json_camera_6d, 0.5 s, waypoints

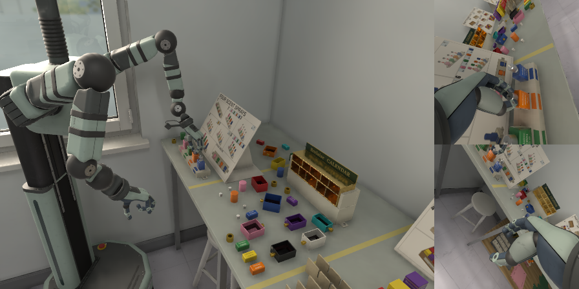R -243 214 902, -3 89 45, 82 -24 51, 48, tips 13 9 105, 20 69 105, 6 70 105, -8 33 55. L -100 25 1318, -2 89 46, -87 -24 42, 11, tips 13 -28 104, 20 -53 105, 5 -51 105, -9 -36 47. Base. Camera 708, 2 -89 -46
{"right": {"position": [-0.243, 0.214, 0.902], "rotation": [-0.566, -0.387, 0.728, 0.824, -0.239, 0.514], "gripper": 0.048, "thumb": [0.013, 0.009, 0.105], "index": [0.020, 0.069, 0.105], "middle": [0.006, 0.070, 0.105], "ring": [-0.008, 0.033, 0.055]}, "left": {"position": [-0.100, 0.025, 1.318], "rotation": [-0.484, 0.389, -0.784, -0.875, -0.239, 0.421], "gripper": 0.011, "thumb": [0.013, -0.028, 0.104], "index": [0.020, -0.053, 0.105], "middle": [0.005, -0.051, 0.105], "ring": [-0.009, -0.036, 0.047]}, "base": [0.000, 0.000, 0.000]}

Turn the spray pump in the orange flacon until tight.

{"right": {"position": [-0.244, 0.213, 0.902], "rotation": [-0.566, -0.386, 0.728, 0.824, -0.239, 0.514], "gripper": 0.048, "thumb": [0.013, 0.009, 0.105], "index": [0.020, 0.068, 0.105], "middle": [0.006, 0.070, 0.105], "ring": [-0.008, 0.034, 0.055]}, "left": {"position": [-0.098, 0.025, 1.318], "rotation": [-0.995, 0.019, -0.100, -0.098, -0.458, 0.884], "gripper": 0.000, "thumb": [0.014, -0.045, 0.097], "index": [0.018, -0.042, 0.102], "middle": [0.005, -0.043, 0.101], "ring": [-0.009, -0.036, 0.047]}, "base": [0.000, 0.000, 0.000]}
